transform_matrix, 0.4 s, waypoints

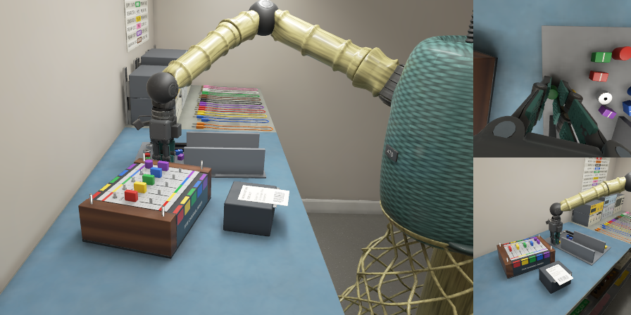R 789 -201 32, 0 0 -100, -31 -95 0, 15. Base. Camera 708 902 511, -11 -92 -38, -99 10 4
matrix: 0.951 -0.308 0.003 0.789 -0.308 -0.951 0.002 -0.201 0.002 -0.003 -1.000 0.032; gripper: 0.015
base: 0.000 0.000 0.000

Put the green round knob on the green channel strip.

matrix: 0.952 -0.307 0.004 0.794 -0.307 -0.952 0.002 -0.181 0.003 -0.003 -1.000 0.110; gripper: 0.000
